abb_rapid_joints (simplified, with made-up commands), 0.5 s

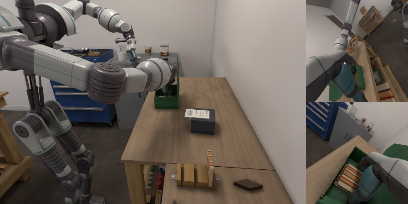R joints 83 10 -93 78 89 -46 -32, 633 256 31, 6 1 -100, -7 100 0, 97, tips 22 0 153, 30 117 154, 6 117 155. L joints 46 109 -57 129 141 -33 -92, 411 395 213, 30 -9 -95, -21 96 -16, 119, tips 21 14 152, 30 -130 153, 6 -130 154. Torso joints 552. Base. Camera 730 -835 559, -16 88 -45, 99 15 -6
T_ROB_R: MoveAbsJ [82.6,9.8,-92.9,78.5,89.4,-46.1,-32.0], v10, fine, tool0;
T_ROB_R: g_MoveTo 96.8;
T_ROB_R: Set_thumb [22.1,-0.3,153.3];
T_ROB_R: Set_index [29.8,116.9,154.4];
T_ROB_R: Set_middle [5.5,117.0,154.8];
T_ROB_L: MoveAbsJ [45.9,108.5,-56.7,129.4,140.7,-32.9,-92.1], v10, fine, tool0;
T_ROB_L: g_MoveTo 119.0;
T_ROB_L: Set_thumb [21.2,13.9,151.7];
T_ROB_L: Set_index [30.0,-130.2,153.2];
T_ROB_L: Set_middle [6.1,-130.2,154.4];
Set_torso [552.0];
Set_base [0.0,0.0,0.0];

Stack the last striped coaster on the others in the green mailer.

T_ROB_R: MoveAbsJ [87.6,13.4,-91.8,86.5,89.2,-48.5,-26.2], v150, fine, tool0;
T_ROB_R: g_MoveTo 98.4;
T_ROB_R: Set_thumb [21.1,-1.5,153.3];
T_ROB_R: Set_index [29.7,117.3,154.4];
T_ROB_R: Set_middle [5.6,116.7,154.8];
T_ROB_L: MoveAbsJ [45.8,108.5,-56.6,129.5,140.5,-32.8,-91.9], v10, fine, tool0;
T_ROB_L: Set_thumb [21.3,13.5,151.9];
T_ROB_L: Set_index [29.7,-129.9,153.4];
T_ROB_L: Set_middle [6.2,-130.1,154.4];
Set_base [0.0,0.1,0.0];
